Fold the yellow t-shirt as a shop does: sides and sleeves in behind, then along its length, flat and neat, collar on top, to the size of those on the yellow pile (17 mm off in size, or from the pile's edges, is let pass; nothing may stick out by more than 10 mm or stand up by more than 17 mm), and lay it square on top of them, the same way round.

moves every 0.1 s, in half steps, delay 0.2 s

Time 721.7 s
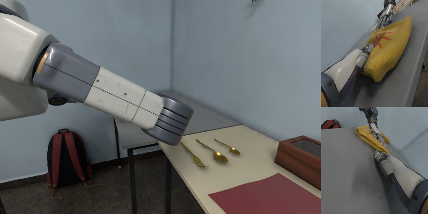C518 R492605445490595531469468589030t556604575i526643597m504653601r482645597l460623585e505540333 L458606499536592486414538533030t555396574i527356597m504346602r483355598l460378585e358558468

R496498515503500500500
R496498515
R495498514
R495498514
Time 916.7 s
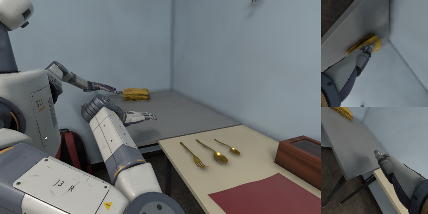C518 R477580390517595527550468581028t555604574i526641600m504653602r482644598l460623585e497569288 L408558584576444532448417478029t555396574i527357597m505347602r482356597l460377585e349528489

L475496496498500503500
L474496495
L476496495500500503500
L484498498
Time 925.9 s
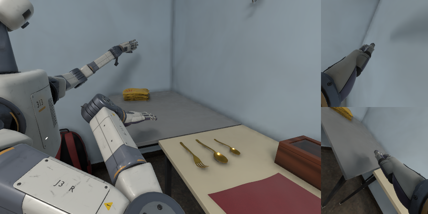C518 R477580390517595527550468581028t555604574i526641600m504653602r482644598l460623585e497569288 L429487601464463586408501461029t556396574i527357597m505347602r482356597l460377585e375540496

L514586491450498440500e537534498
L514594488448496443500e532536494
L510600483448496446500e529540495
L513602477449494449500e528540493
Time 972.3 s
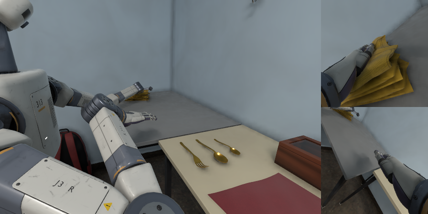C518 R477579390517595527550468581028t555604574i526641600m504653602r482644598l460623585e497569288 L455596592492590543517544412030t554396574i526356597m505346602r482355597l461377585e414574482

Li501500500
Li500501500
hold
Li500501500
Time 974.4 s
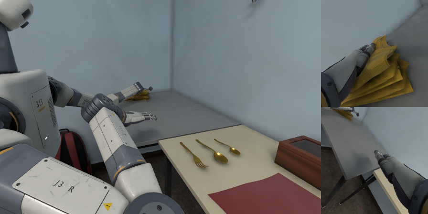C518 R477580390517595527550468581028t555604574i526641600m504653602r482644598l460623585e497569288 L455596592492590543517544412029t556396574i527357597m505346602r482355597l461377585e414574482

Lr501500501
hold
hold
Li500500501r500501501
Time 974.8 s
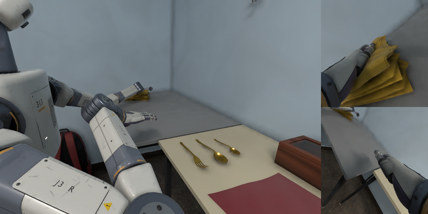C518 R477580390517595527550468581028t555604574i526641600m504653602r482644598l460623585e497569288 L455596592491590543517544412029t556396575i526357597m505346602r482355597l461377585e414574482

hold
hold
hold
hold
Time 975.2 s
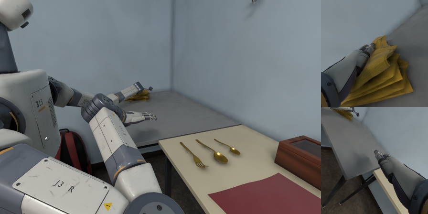C518 R477580390517595527550468581028t555604574i526641600m504653602r482644598l460623585e497569288 L455596592491590543517544412030t556396575i526357597m505346602r483355597l461377585e414574482

L499498502
L499492502
L500486500i501500500
L500482500
L500478500498500499500
L498472499497500498500
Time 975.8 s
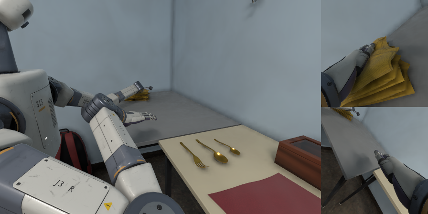C518 R477580390517595527550468581028t555604574i526641600m504653602r482644598l460623585e497569288 L455594592491590543517544412029t556396575i527357597m505346602r483355598l461377585e414574482

L496466499496500499500i499500500
L494464498493500500500
L494464498491500498500
L492466497491500498500
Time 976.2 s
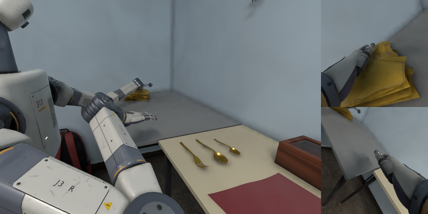C518 R477580390517595527550468581028t555604574i526641600m504653602r482644598l460623585e497569288 L455589592492591541517542411029t556396575i527357597m505346602r483355598l461377585e415572483

L491470498493500500500
L490472497494500498500
L485474496491502498500
L482474497491502498500e487486510
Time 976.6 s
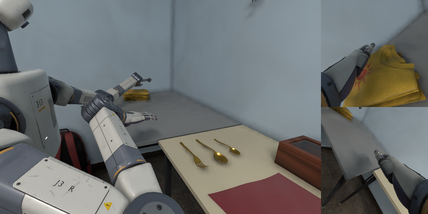C518 R477580390517595527550468581028t555604574i526641600m504653602r482644598l460623585e497569288 L453581591493593535518536408029t556396575i526357597m505346602r483355598l461377585e415568485

L478472499491502498500
L476476499491502498500
L472476497491504498500
L470474497491504498500
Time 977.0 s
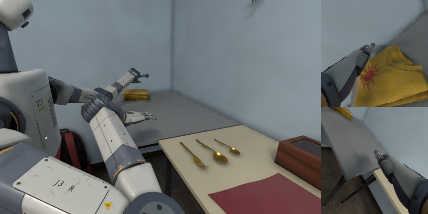C518 R477579390517595527550468581028t555604574i526641600m504653602r482644598l460623585e497569288 L449575590495596529517530406029t556396575i526357597m505346602r483355598l461377585e413565487

L467476497488504499500
L464478498488506499500
L460478497488506499500
L458478499488506499500
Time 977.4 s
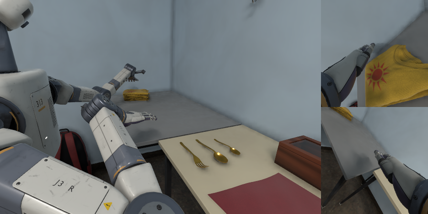C518 R477580390517595527550468581028t555604574i526641600m504653602r482644598l460623585e497569288 L442570589497598522514522404029t556396575i526357597m505346602r483355598l461377585e409563489

L456478499488506499500
L460482497488506499500
L474490498
L490498500
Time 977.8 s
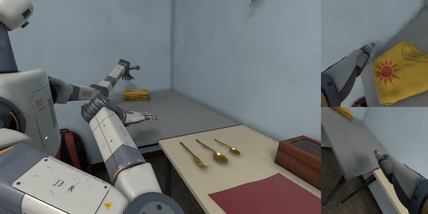C518 R477580390517595527550468581028t555604574i526641600m504653602r482644598l460623585e497569288 L433566588498599514510514401029t556396575i526357597m505346602r483355598l461377585e405560491

L500500500498500499500
L500500500
L498500499
L488496496495490496500
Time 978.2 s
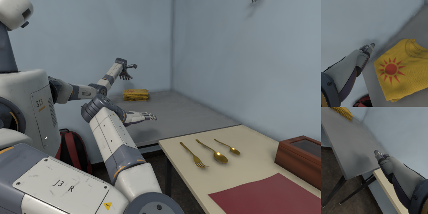C518 R477580390517595527550468581028t555604574i526641600m504653602r482644598l460623585e497569288 L431565588499599511509511401029t556396575i526357597m505346602r483355598l461377585e404559491

L479492492492482491500
L474490488491478488500
L474492488491478486500
L476492489491480486500
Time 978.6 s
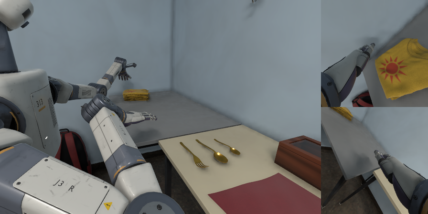C518 R477580390517595527550468581028t555604574i526641600m504653602r482644598l460623585e497569288 L428564586503600507518507402029t556396575i526357597m505346602r483355598l461377585e404558492

L477492490491480488500
L479490492491480488500
L480492493492480487500
L480492493492480487500
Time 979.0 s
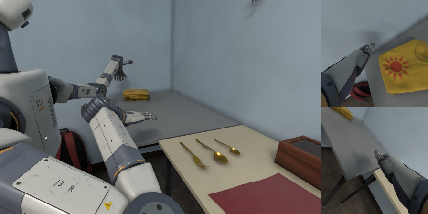C518 R477580390517595527550468581028t555604574i526641600m504653602r482644598l460623585e497569288 L423562584513599502533498406029t556396575i526357597m505346602r483355598l461377585e403557492

L479492494494480488500
L481492496494480488500
L482492497494480488500
L482492497494480488500
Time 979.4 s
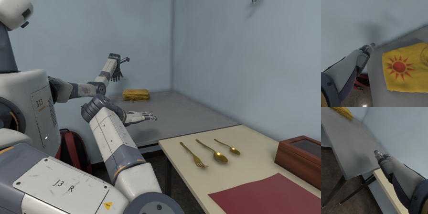C518 R477580390517595527550468581028t555604574i526641600m504653602r482644598l460623585e497569288 L419560582522597500546490412029t556396575i526357597m505346602r483355598l461377585e402555493

L482494497494482488500
L482494497494482488500
L483494500494482488500
L484492501496482489500
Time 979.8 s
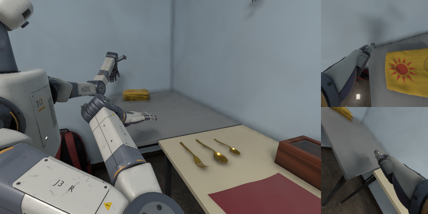C518 R477580390517595527550468581028t555604574i526641600m504653602r482644598l460623585e497569288 L416559582531595500557481420029t556396575i526357597m505346602r483355598l461377585e402553493

L484492501497482488500
L483494502497482488500
L482494504496482489500
L482492504496482489500
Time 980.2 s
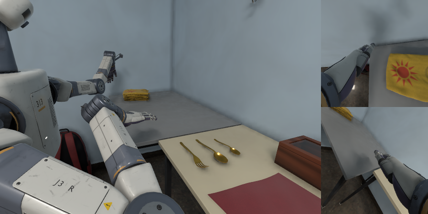C518 R477580390517595527550468581028t555604574i526641600m504653602r482644598l460623585e497569288 L412557582540592502565473429029t556396575i526357597m505346602r483355598l461377585e401551494

L483492502497482488500
L485494504498482489500
L484494505497484490500
L482494507497484490500
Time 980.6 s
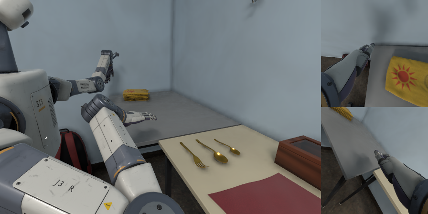C518 R477580390517595527550468581028t555604574i526641600m504653602r482644598l460623585e497569288 L409555583548588505571465439029t556396575i526357597m505346602r483355598l461377585e400548494

L482494507498484489500
L484496508498484489500
L484496508497484490500
hold
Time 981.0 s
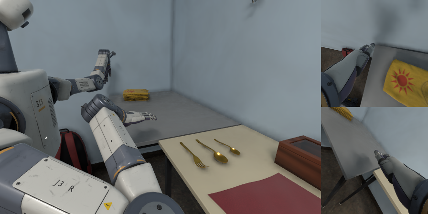C518 R477580390517595527550468581028t555604574i526641600m504653602r482644598l460623585e497569288 L406554584553584509575459448029t556396575i526357597m505346602r483355598l461377585e399546495

hold
L500500500500500500500
hold
L500500497
L499504484500506503500
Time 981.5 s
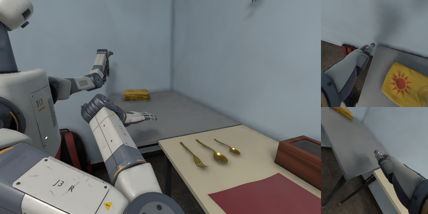C518 R477580390517595527550468581028t555604574i526641600m504653602r482644598l460623585e497569288 L404553585556582512576455454029t556396575i526357597m505346602r483355598l461377585e398544495

L497508470499510504500
L495510461498512506500
L493510460498514506500
L495510461498514506500
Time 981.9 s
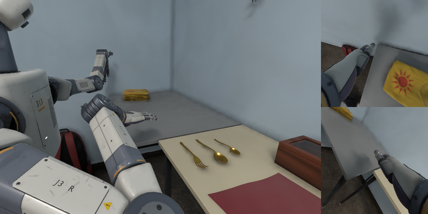C518 R477580390517595527550468581028t555604574i526641600m504653602r482644598l460623585e497569288 L404555581555583510575456450029t556396575i526357597m505346602r483355598l461377585e398552494

L493508462497512508500
L493508462498512509500
L493508462500514507500e532526487
L493510462498514506500e560512483
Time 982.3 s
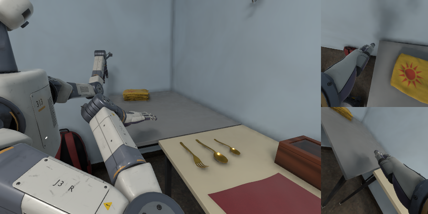C518 R477580390517595527550468581028t555604574i526641600m504653602r482644598l460623585e497569288 L402557572551586504573460444029t556396575i526357597m505346602r483355598l461377585e398560492

L496508462497514508500e563506480
L495508461498512509500e554506481
L493508462500512507500e546506482
L492510464498512506500e539506482
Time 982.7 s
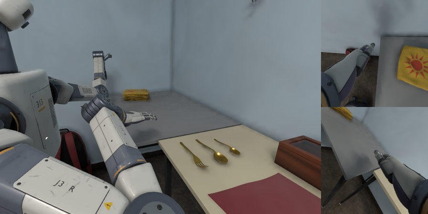C518 R477580390517595527550468581028t555604574i526641600m504653602r482644598l460623585e497569288 L401558565547588499569463438029t556396575i526357597m505346602r483355598l461377585e408562489

L492510464497514508500e536504482
L493508462498514509500e533506483
L493508462498512509500e530506483
L492508464498512509500e526506485
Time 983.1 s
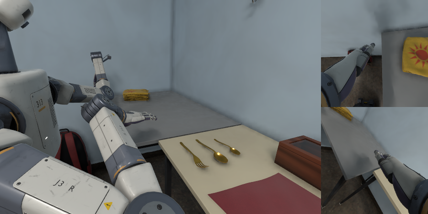C518 R477579390517595527550468581028t555604574i526641600m504653602r482644598l460623585e497569288 L399561556543590494565465432029t556396575i526357597m505346602r483355598l461377585e417564485

L492508464500512507500e524506485
L492508464500512507500e522508484
L491506468500512507500e518506486
L494504481499508504500e510504493
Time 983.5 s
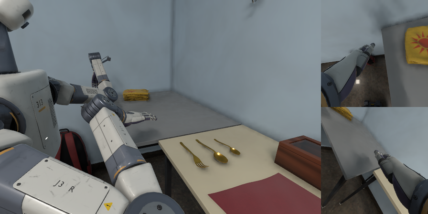C518 R477580390517595527550468581028t555604574i526641600m504653602r482644598l460623585e497569288 L397562548537593491560469426029t556396575i526357597m505346602r483355598l461377585e423565482

L498502493e504500498
hold
hold
hold
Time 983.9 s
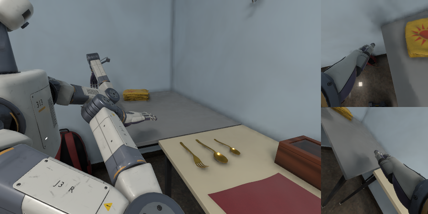C518 R477580390517595527550468581028t555604574i526641600m504653602r482644598l460623585e497569288 L395563543533594488557471423029t556396575i526357597m505346602r483355598l461377585e426566480

hold
hold
hold
hold
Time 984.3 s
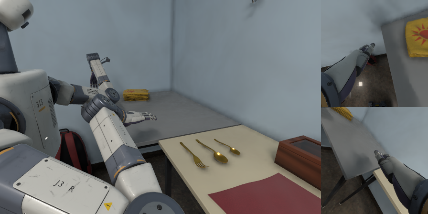C518 R477580390517595527550468581028t555604574i526641600m504653602r482644598l460623585e497569288 L395563543533594488557470423029t556396575i526357597m505346602r483355598l461377585e426566480

hold
hold
hold
hold
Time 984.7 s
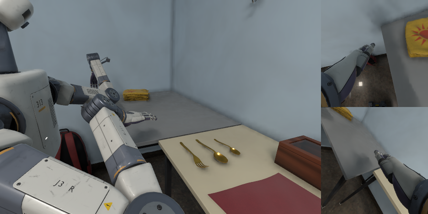C518 R477580390517595527550468581028t555604574i526641600m504653602r482644598l460623585e497569288 L395563543533594488557470423029t556396575i526357597m505346602r483355598l461377585e426566480

done
